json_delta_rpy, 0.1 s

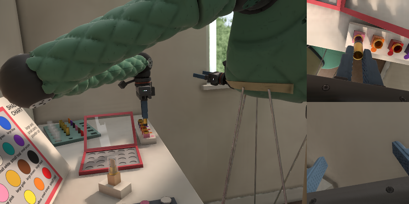R 510 -449 1004, 99 -2 17, -2 -100 1, 110. L 497 108 898, -2 2 -100, 71 -70 -3, 16. Base. Camera -110 883 1155, 57 -79 -20, -82 -58 -5

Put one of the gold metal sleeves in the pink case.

{"left": {"position": {"x": -0.3, "y": 0.1, "z": -0.8}, "grip": 0.09}}
